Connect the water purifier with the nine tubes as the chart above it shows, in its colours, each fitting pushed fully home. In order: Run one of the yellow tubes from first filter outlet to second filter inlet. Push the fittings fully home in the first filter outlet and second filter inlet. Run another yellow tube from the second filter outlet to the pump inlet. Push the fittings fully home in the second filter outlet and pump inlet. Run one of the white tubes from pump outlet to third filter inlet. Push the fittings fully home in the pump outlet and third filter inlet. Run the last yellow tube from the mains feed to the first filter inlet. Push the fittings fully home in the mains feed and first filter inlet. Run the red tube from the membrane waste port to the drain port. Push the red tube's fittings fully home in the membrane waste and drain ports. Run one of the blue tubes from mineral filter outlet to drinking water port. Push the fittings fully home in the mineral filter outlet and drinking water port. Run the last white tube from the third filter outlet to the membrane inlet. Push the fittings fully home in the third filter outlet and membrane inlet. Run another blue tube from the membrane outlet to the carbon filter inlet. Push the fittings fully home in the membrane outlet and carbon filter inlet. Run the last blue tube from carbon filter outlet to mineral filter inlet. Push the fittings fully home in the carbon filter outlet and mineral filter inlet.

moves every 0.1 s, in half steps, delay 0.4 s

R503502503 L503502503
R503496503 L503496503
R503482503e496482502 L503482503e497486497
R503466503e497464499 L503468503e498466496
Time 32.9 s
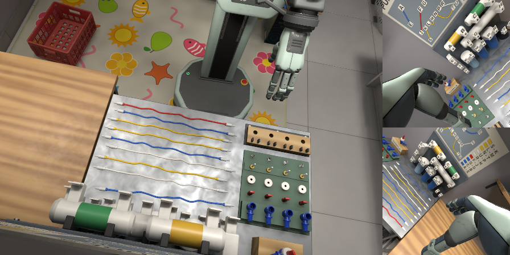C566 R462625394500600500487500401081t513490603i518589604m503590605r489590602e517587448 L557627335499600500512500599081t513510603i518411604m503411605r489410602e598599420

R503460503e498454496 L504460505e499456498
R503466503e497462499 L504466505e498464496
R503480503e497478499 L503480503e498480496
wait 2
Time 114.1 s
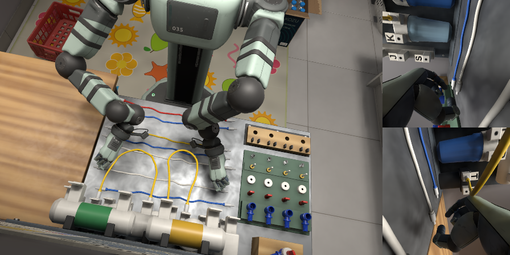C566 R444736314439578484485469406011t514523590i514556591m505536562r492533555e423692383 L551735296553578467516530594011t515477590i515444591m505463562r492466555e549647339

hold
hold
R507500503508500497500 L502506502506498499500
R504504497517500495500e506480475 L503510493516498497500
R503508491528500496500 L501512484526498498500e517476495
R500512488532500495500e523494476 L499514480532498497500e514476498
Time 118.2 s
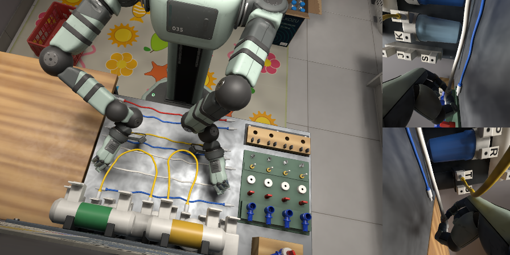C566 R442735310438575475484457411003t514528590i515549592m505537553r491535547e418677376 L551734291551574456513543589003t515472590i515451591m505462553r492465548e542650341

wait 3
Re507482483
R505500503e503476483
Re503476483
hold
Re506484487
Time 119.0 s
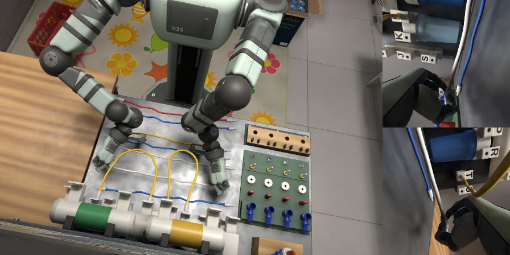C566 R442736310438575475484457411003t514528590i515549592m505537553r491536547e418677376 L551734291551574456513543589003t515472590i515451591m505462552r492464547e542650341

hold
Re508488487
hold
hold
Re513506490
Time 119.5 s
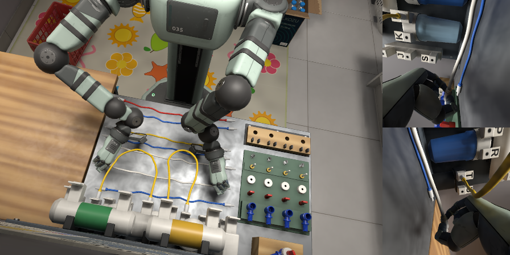C566 R442736310438575475484458411003t514528590i515549592m505537553r491536547e416673375 L551734291551574456513543589003t515472590i515451591m505462552r492464547e542650341

R501502506
Re517510489
R505500507
R509498529502498500500e510512496 L507500529504500499500e488496504
R513498567506498497500 L512498565510500498500e466484514
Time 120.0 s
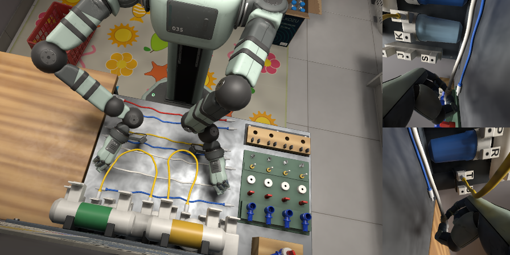C566 R442736310438575476484458411003t514528590i515549592m505537553r491536547e417669373 L551734291551574456513543589003t515472590i515451591m505462552r492464547e542650341

R516496585514494496500 L515494583518500497500
R517496580521492495500 L517494578528498496500t500492496i501507496e502456502
R515496567528490496500t501508496i502492495r500501500 L514494565534500495500t501491495i502509495e523444494
R513496557532486495500t501510495i502490494 L511494553535504492500t501489494i502510494e539440490
R512490551526478496500t501511494i502489493 L508488547532512495500t501487494i502511494
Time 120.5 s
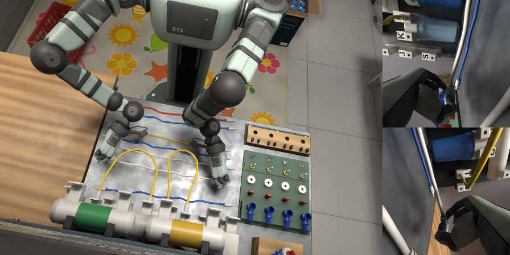C566 R443735317439576477485460409003t514528590i515549592m505537553r491536547e419663370 L552734298551576460514539591003t515472590i515451591m505462552r492464547e538648343

R511486553517472495500t501513493i502488492 L504482550526520498500t501489495i502510495r500499500
R510480549508466497500t501511494i502489493 L498476549518524501500t501488494i502511494
R506478548502464498500t501509496i500491494 L491472544511526502500t501489494i502510494
R503476544500464498500t502507498i500492496m500501499 L482466537505528505500t500494497i501507497
R499478543501464496500t501505498i501493497e470450543 L475462532503532506500
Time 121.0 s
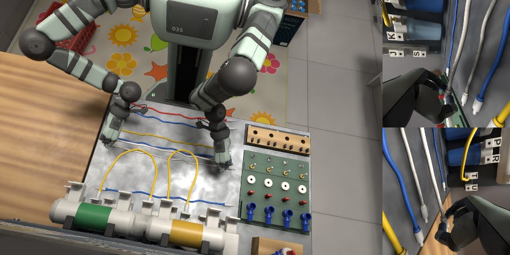C566 R446733332445583488497484401002t514528590i517549592m505537553r491537547e408665381 L554731313553582479522511597003t514472590i515451592m505462552r492464547e541634343

R494474535499466496500e464466567 L464456528501534506500
R490470526497468496500e460482590 L457452525499534506500
R485470523498468498500e468480590 L449452524499536508500
R482468517500468498500t501507497i501493496 L445450523499536508500
R485466506500470498500i501494496 L442452519499536508500
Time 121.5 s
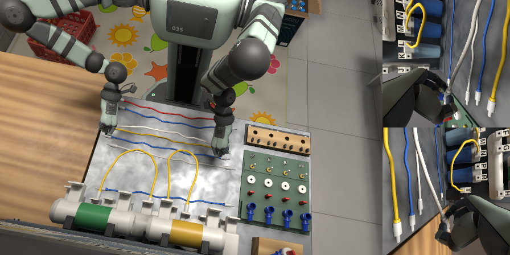C566 R446724338454585474528486405003t514528590i516549592m505538552r491537547e400650392 L549722321544585472547505588003t514472590i516451592m505462552r492463547e544621346

R488464500502470498500 L437450514499536508500
R487464496502468498500 L435450510499536508500t501492496i501508495
R487466494504468497500t501506498 L432450507499536508500t502490495i502509494
R486468490504470497500t501507497i501493496 L429452499499538508500t502489494i502511493
R489472483504470497500t501506498 L428456491499538506500t502487493i502512492
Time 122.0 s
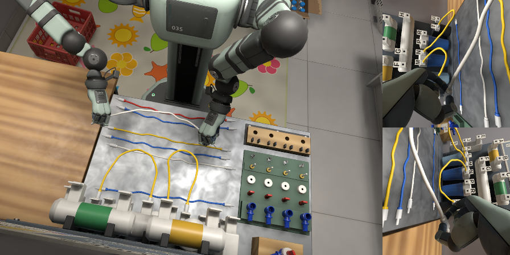C566 R443713339466586461553484417003t514528590i516548591m505538552r491537547e391646419 L534708323527587459573510568003t514472590i516451592m505462552r492463547e558606350

R492478477503468495500 L429462485499536506500t503486493i501513491
R495484468503466495500i501494497 L426468480501538508500t503488494i500512492
R498490464501466494500 L425474476501538508500t503490496i501511494
R503498457499464494500 L426480469499538508500t503488495i502512493
R509506452497464492500t502507497i501493496 L428488465499538506500t503486493i502513491
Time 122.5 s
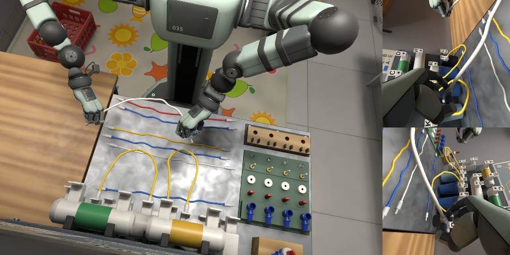C566 R441705335481588456574483435003t514528590i516548591m505538552r491537547e391650430 L515695321506588453590515540002t513471589i517452592m505462552r492463547e583603352

R512514449497464492500 L429494463499538506500i503514490
R512520445497464494500 L428500457501536508500
R510526438497466494500t501508497i501492496 L431508448501532508500
R505534432497474494500t501510496i501491495 L442520442499526506500
R497542430497484496500t501511495i501489494 L455532436499518504500
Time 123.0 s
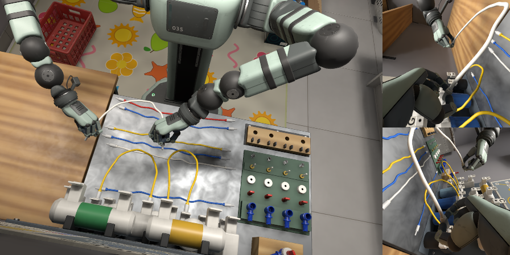C566 R441704322501588452589478461003t514528590i516548591m505538552r491537547e392641419 L495689313485588454597521508001t514471589i517451592m505462552r492463547e586610349

R496532450498492498500t502513494i502488493 L474528453500508502500
R499514480t502514493i501487491 L491514481
Rt503512494i499489492
Rt502507497i500492495 L503498508t503491496i502510494
Rt502506498i502494497 Lt503495498i501506497
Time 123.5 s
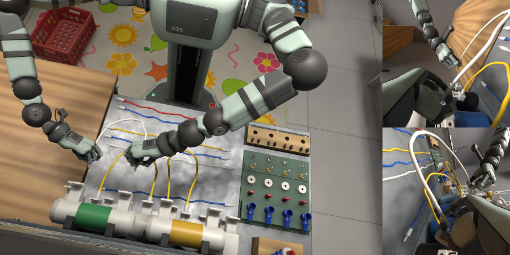C566 R442713304516587452595474484002t514529590i519548591m505538552r491537547e399638394 L479694297471587460596525485002t513471590i515451592m505462552r492463547e575621341

Ri501494497 Li501506496
R500502502
hold
hold
hold
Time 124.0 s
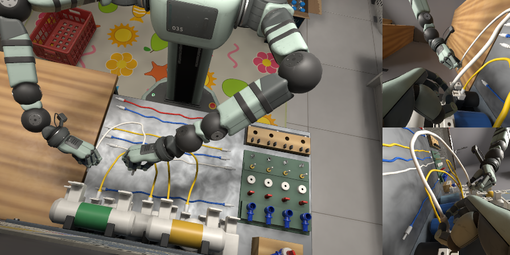C566 R442714303516586452595473484003t515528590i516548591m505538552r491537547e401640391 L478694296470587460595526485002t514472590i516451592m505462552r492463547e573623340

hold
hold
R497506494502500502500 L503506493
R495512485 L501512484502502500500
R493518471504498499500 L499522470504504499500
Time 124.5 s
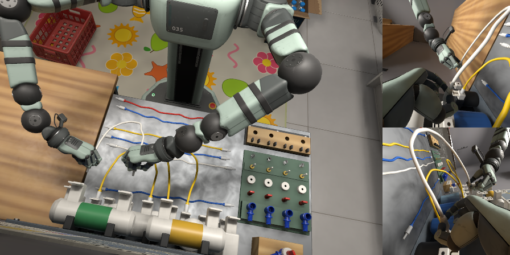C566 R442714303516586452595473484003t515528591i515548591m505538552r491537547e401640391 L478694296470587460595526485003t515472590i516451591m505462552r492463547e573623340

R490522463504498499500 L500526462504504499500
R490522463504498499500 L500524460504502501500t501493497i501507496
R493518469504498499500 L498520464504502501500t501491496i501508495
R496510476t500507497 L500512474t501493497i501507496
R499504482 L501506482t501494498i501506497
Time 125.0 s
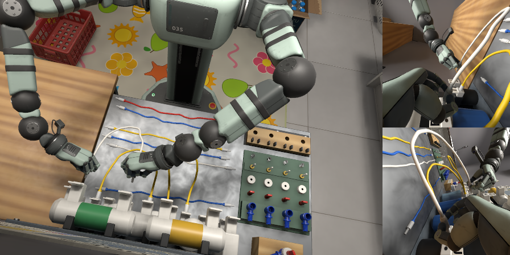C566 R440717298517587454595474485003t515528591i515548591m505538552r491537547e403642386 L478697291470587462595525484003t515472590i516451591m505462552r492463547e571626339

R500500490 L502500489
R501498494 L501500494
L502500498
R503498504
hold
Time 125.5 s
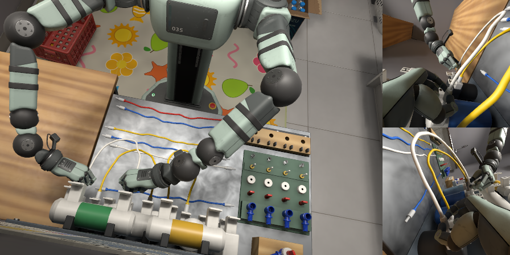C566 R438721289518588457595473485003t514528590i515548592m505538552r491537547e409648378 L477701282469588464595526483003t515472590i515451591m505462552r492463547e566633337

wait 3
R503496506
hold
R503496506
hold
hold
R505498503 L503500504
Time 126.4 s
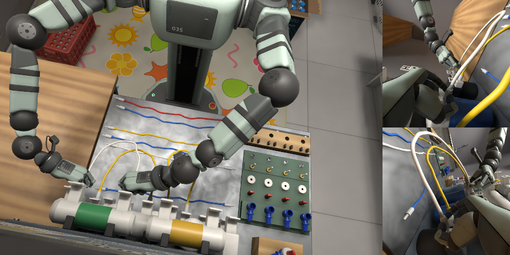C566 R438721288518588456595473485003t514528590i515548592m505538552r491537547e410649377 L477701281469588464595526483003t515472590i515451591m505462552r492463547e565634337

R504498501 L500500502
R504498501 L500500500
R502496500 L502500500
R502496498 L504500499
R502498500 L504500497t500494497
R504498501
hold
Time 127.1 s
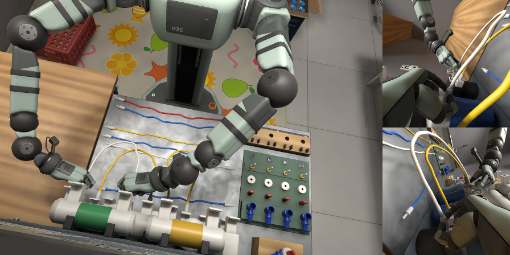C566 R438721287518588456595473485003t514528590i515548592m505538552r491537547e410649376 L476701280470588464595526483003t515472590i515451591m505462552r492463547e564635337

hold
R503498506t501508496i502492496 Lt500493497i502507496
Rt501510495i502491495 Lt500491496i502509495
Rt501509495 Lt500489495i502511494
R503496504498500502500t500506497i500494497 L505498503498500500500t500487494i501512493
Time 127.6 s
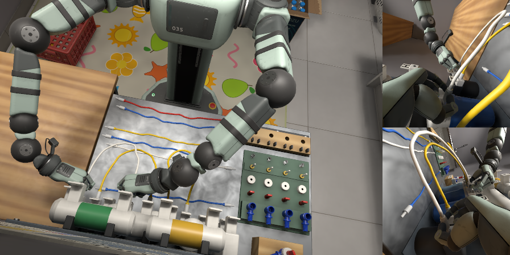C566 R438721286518588456595473485003t515528590i515548592m505538552r491537547e411650375 L476701279469588464595526483003t515472590i515451591m505462552r492463547e564635337

R502496502496500503500 L504498499496498501500t501486493i502513492
R502496498t500507497 L504498497t501485492
R499498494t501509496i502492495 L503500493498500500500
R497498492t501511495i502490494 L506500489i502513491
R497498492t501512494i502489493 L508500487
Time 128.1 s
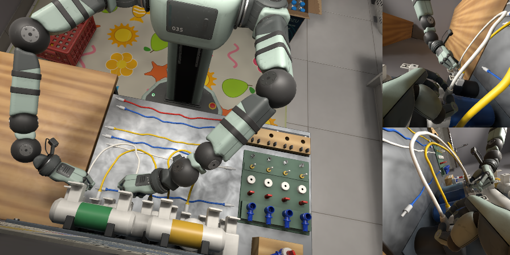C566 R438720286517588456595474485003t515528590i516548591m505538552r491537547e411650375 L476701279470588463595526483002t515472590i517452591m505462552r492463547e564635337

Rt501513493i502488492 L507500493
R500498502t501514493i503486491 L506500499
R503496506 L505500503
R503496508 L503500508
R503496508i503486491
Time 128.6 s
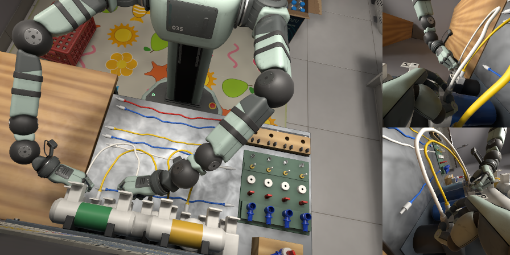C566 R437720285518588455595474486003t515528590i516549591m505538552r491537547e413651374 L476701277469588463595526483002t515472590i516452591m505462552r492463547e563636337

hold
R503496508 Lt501487493i501512492
Lt501488494i501511493
Rt500512494i502488492 Lt500493497i500507496
R503496508500500500500t500507497i501492496 Lt500496498i499505497
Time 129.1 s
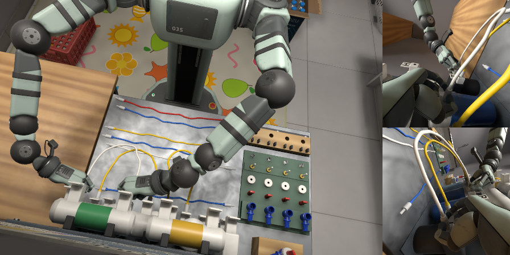C566 R437721285517588455595474485002t515529590i515548591m505538552r491537547e412650374 L476701277470588462595526483002t515471590i517452591m505462552r492463547e563636337

Rt500502499i500497499 Lt500498499i500502499
Rt501500500i499500500 Lt501500500i501500500
Rt500499500i500501500
Lt500501500i500499500
Rt500499500i500501500 Li501499500
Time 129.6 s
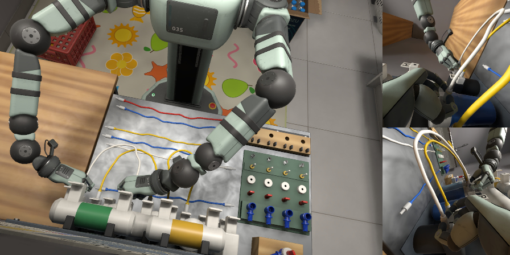C566 R437720285518588455595473485003t515528590i516549592m505538552r491537547e412650375 L476701277470588462595526483003t514472590i516452591m505462552r492463547e563635337

Rt500497500i500503499 Lt499503500i500497500
Rt500496500i500503499 Lt499503500i500497500
Rt500498500
Ri500502500m500499504r500499503 Lt500501500i499498500m500501504r500501504
Rm500499505r501498505 Lt500499500i498498500m500502506
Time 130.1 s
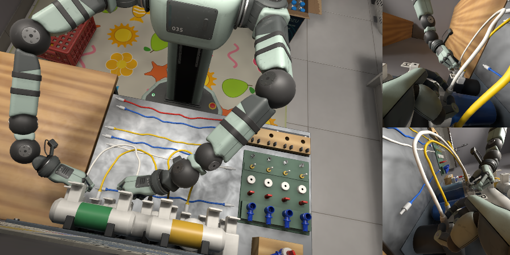C566 R437720285518588455595473485006t515526590i515551592m505538552r491537547e412650375 L476701277470587462595526483005t515474590i517450592m505462552r492463547e563635337

R505498515496502503500m500498507r501498506 L505500515496498501500m500501506r500501504
R506498523494504503500m500499506r500499505 L506500525494498501500m500500505r500501504e497524496
R506496527494506503500m500500505 L507500529492496501500m500499504r500501504
R506496527494506503500 L506500527492496501500r500501503
R505498519r500499501 L505500517m500500502r500501502
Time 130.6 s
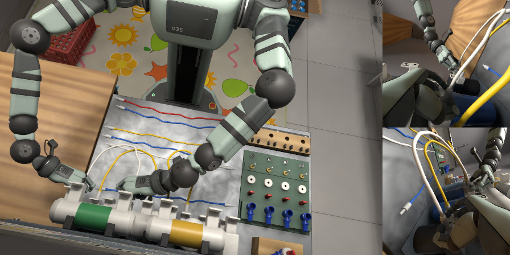C566 R437720285518588455595473485009t515524590i515554591m505537555r491535550e412650375 L476701277470588462595526483009t514476590i516446592m505464556r492464550e563636337

Ri499500500
hold
hold
R505498505498502500500t500501500i500499500 L505500505t501499501i500502500
R505498507t500504501i501496501 L505500507498500502500t500496501i500505500
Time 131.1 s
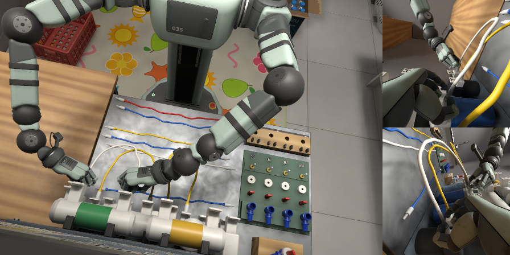C566 R438720289514586451595474482009t515524590i515554591m505537562r491534555e407647380 L477701282470585457595526484009t514475590i515445592m505463562r492466555e567633337

Lt500496500i500505500
Rt500504500i501495500 Li501505500
Ri500494500 Lt500498500i501505500
Ri500495500 Li500505500
Rt499502500i500495500 Lt500498500i500505500
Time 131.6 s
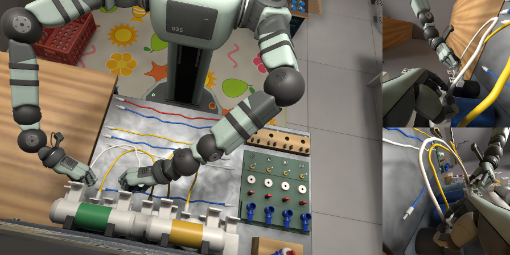C566 R438720289514586450595474482008t515525590i515553592m505537562r491533555e407647380 L477701282470585457595526484006t515474591i515447592m505464562r492466555e568633337

Rt500503500i501495499 Lt500496500i501505499
R502498500t500504500i501494499 L502500498i501506499
R501498494t500505500i501494498 L501500492t500495499i501506498
R501498494t499501499i500498498 Lt500496498i500504497
Rt500507496i501493495m500500499r500501499 Lt501490495i502509494m500500498r500500498
Rt501512493i503488492m500500497r500500498 L503502493t502485491i503514490m500500497
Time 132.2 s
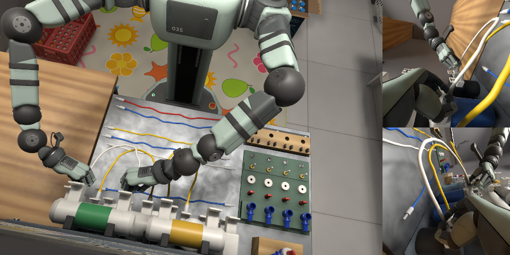C566 R438720289514586450595474482000t515529591i516546593m505537562r491533555e407647380 L477701282469585456595526484000t515471591i516455593m505464562r492466555e568633337

Rt501515492i503486490r500500497 Lt502485491r500500497
Rm500500497 Li503514490m500500497
Rm500500497r500500498 Lm500500497r500500498
Rr500500498 Lr500500498
Rm500500497r500500498 Lm500500497r500500498
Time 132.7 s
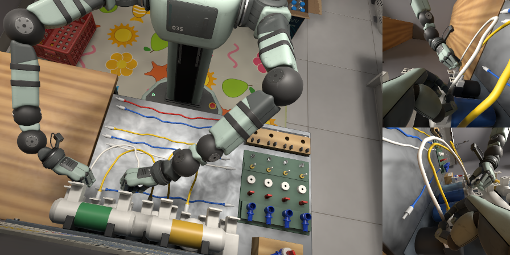C566 R438721289514586450595474482000t515530590i516545592m505537561r491534554e408648379 L477701282469585457595526484000t515470591i516455592m505464561r492466554e567634337

Rr500500498 Lr500500498
R501496496m500500498r500501498 Lm500500498r500500498
R501498494m500500498r500501498 L505500491m500500498r500499498
R500498490r500501498 L504500487m500499498
R500496486498500500500m500501498 L503500483
R499496484r500501499 L503500481m500499499r500499499
R497496480 L504500477
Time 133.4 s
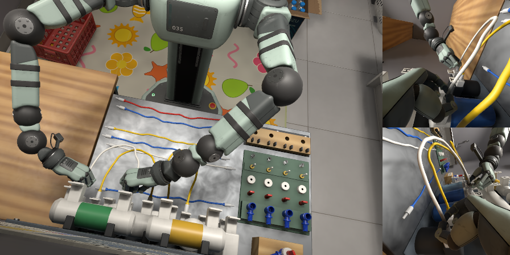C566 R438721289514586450595474482000t516530590i516544592m505537555r491534550e408648379 L477701282469585457595526484000t515470590i516455592m505464555r492466549e567634337

R497496480r500501499 L504500477
R497496480 L504500477t501485493r499499499
L504500477
Li502514492
hold
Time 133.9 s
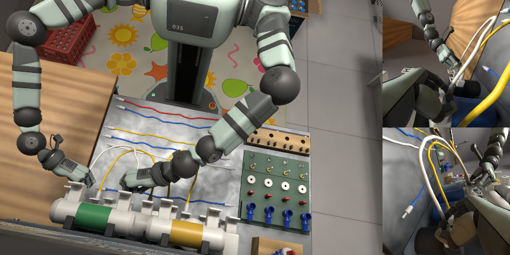C566 R438721288515586451595474482000t516530589i516544591m505538553r491535547e410649377 L476701281469585457595526483000t515470590i516456591m505462553r492465548e566635337

hold
R500496498 L507500495
R501496508 L507500503
R503496516 L508500513
R505496521e501514496 L509500521
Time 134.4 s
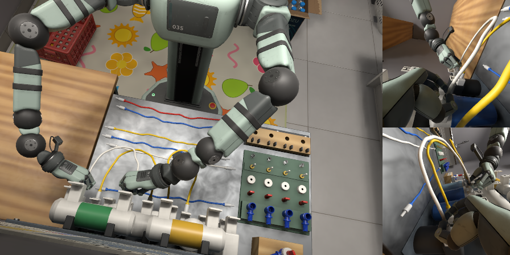C566 R438721287515586451595474482000t516530589i516544591m505538553r491536547e410650376 L476701280469585457595526483000t515470590i516456591m505462553r491464547e565636337

R505496519
R505496517t501513494i503487492
Rt501514492i503486490 L504500514
hold
hold
